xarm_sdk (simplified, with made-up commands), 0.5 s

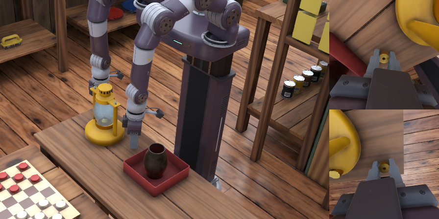R 371 -119 831, 0 0 -100, 0 -100 0, 25. L 413 136 833, 1 0 -100, -72 -69 -1, 23. Base. Camera 1351 1140 1983, -60 -55 -58, -71 70 8
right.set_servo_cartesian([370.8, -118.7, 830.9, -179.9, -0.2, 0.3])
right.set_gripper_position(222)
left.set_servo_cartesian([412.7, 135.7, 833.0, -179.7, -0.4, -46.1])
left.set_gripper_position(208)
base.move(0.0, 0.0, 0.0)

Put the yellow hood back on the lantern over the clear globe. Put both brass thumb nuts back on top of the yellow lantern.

right.set_servo_cartesian([370.5, -118.8, 837.1, -180.0, 0.0, 0.3])
right.set_gripper_position(0)
left.set_servo_cartesian([412.3, 136.0, 838.5, -179.8, -0.3, -46.1])
left.set_gripper_position(3)
base.move(0.1, -0.1, 0.0)
